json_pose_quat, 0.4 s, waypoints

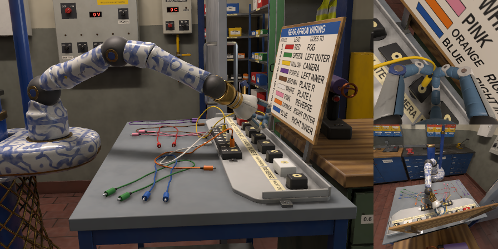R 838 -88 938, 77 37 -52, 46 -88 6, 3, tips 0 -14 132, 2 2 132, -10 6 132. Base. Camera 518 -1267 1203, 3 97 -22, 100 -4 -3
{"arm": {"position": [0.838, -0.088, 0.938], "rotation": [0.092, -0.844, -0.222, -0.480], "gripper": 0.003, "thumb": [0.000, -0.014, 0.132], "index": [0.002, 0.002, 0.132], "middle": [-0.010, 0.006, 0.132]}, "base": [0.000, 0.000, 0.000]}

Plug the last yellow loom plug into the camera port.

{"arm": {"position": [0.838, -0.093, 0.926], "rotation": [0.087, -0.854, -0.226, -0.461], "gripper": 0.000, "thumb": [0.000, -0.012, 0.131], "index": [-0.001, -0.001, 0.130], "middle": [-0.008, 0.005, 0.130]}}
